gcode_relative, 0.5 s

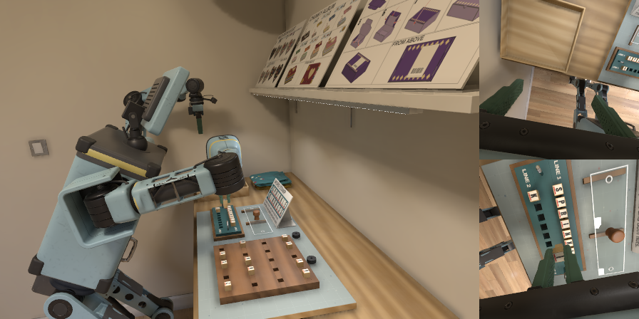R 414 12 126, 0 -1 -100, 100 -1 0, 16. L 358 394 352, 0 0 -100, 0 -100 0, 110. Base. Camera 326 -1093 554, 14 96 -24, 98 -16 -8

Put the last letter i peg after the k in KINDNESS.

T1 G91 G1 X-23.9 Y64.5 Z-30.0 A0.3 B0.1 C0.5 S0.0
